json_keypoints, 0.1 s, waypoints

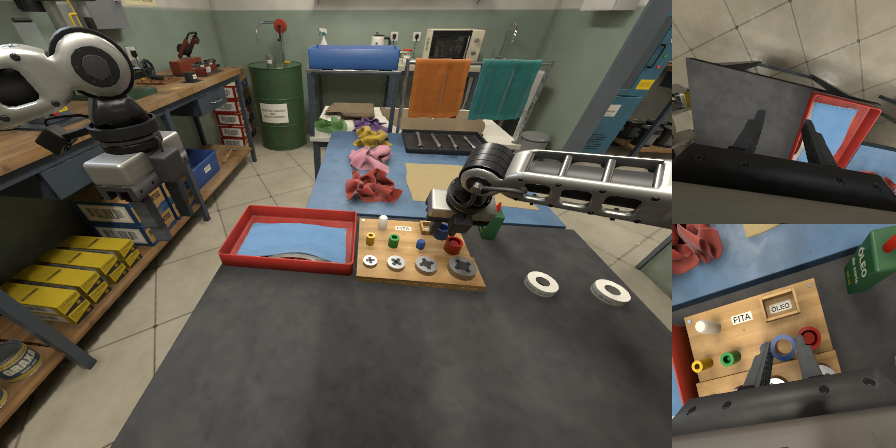R 558 -238 73, 42 -6 -91, -16 -99 0, 31. L 437 253 193, 0 -1 -100, 99 -10 0, 50. Base. Head 0 39. Camera 126 0 438, 78 0 -63, 0 -100 0
{"right": {"points": [507.9, -229.8, 181.6, 561.9, -212.3, 72.9, 553.9, -262.7, 72.8]}, "left": {"points": [437.5, 253.6, 312.6, 472.3, 249.2, 192.6, 402.2, 256.4, 192.7]}, "base": [0.0, 0.0, 0.000], "head": [0.000, 0.681]}

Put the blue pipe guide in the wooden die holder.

{"right": {"points": [510.2, -211.8, 179.1, 562.0, -210.6, 70.4, 558.5, -230.4, 70.3]}, "left": {"points": [436.4, 253.6, 312.7, 472.2, 249.1, 192.9, 402.2, 256.3, 192.4]}, "base": [0.7, 0.0, 0.000], "head": [0.002, 0.681]}
